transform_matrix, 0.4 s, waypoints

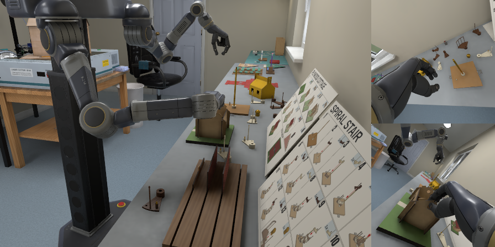R 482 57 114, -11 62 -78, -16 76 62, 0, tips 16 44 121, 24 56 126, 6 54 126, -10 40 59, -21 38 54. L 358 521 281, 2 -1 -100, -87 -49 -1, 18, tips 15 -30 125, 23 -63 125, 6 -63 125, -10 -40 66, -21 -39 60. Base. Camera 817 -878 438, -40 85 -35, 91 42 0
right matrix: -0.980 -0.164 -0.109 0.482 -0.196 0.763 0.615 0.057 -0.018 0.625 -0.781 0.114; gripper: 0.000; thumb: 0.016 0.044 0.121; index: 0.024 0.056 0.126; middle: 0.006 0.054 0.126; ring: -0.010 0.040 0.059; little: -0.021 0.038 0.054
left matrix: 0.493 -0.870 0.021 0.358 -0.870 -0.493 -0.008 0.521 0.018 -0.014 -1.000 0.281; gripper: 0.018; thumb: 0.015 -0.030 0.125; index: 0.023 -0.063 0.125; middle: 0.006 -0.063 0.125; ring: -0.010 -0.040 0.066; little: -0.021 -0.039 0.060
base: 0.000 0.000 0.000

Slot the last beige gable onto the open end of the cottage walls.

right matrix: -0.980 -0.164 -0.113 0.482 -0.198 0.768 0.609 0.057 -0.013 0.619 -0.785 0.109; thumb: 0.016 0.047 0.119; index: 0.023 0.054 0.125; middle: 0.006 0.052 0.125; ring: -0.010 0.040 0.060; little: -0.021 0.039 0.055
left matrix: 0.493 -0.870 0.021 0.359 -0.870 -0.494 -0.008 0.521 0.017 -0.015 -1.000 0.281
